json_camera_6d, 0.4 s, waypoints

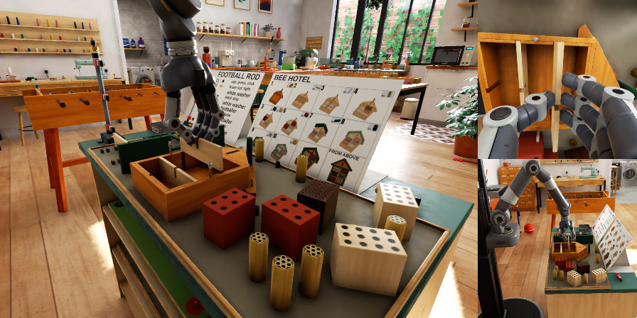R -104 -58 607, 7 89 44, 77 -33 55, 4, tips 0 -14 175, 30 13 178, 0 13 177, -30 13 178. Camera 309, 0 -93 -36
{"arm": {"position": [-0.104, -0.058, 0.607], "rotation": [-0.638, -0.303, 0.708, 0.767, -0.329, 0.550], "gripper": 0.004, "thumb": [0.000, -0.014, 0.175], "index": [0.030, 0.013, 0.178], "middle": [0.000, 0.013, 0.177], "ring": [-0.030, 0.013, 0.178]}}

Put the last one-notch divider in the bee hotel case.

{"arm": {"position": [-0.104, -0.048, 0.611], "rotation": [-0.638, -0.303, 0.708, 0.767, -0.329, 0.550], "gripper": 0.000, "thumb": [0.000, -0.009, 0.173], "index": [0.030, 0.011, 0.177], "middle": [0.000, 0.011, 0.177], "ring": [-0.030, 0.011, 0.177]}}
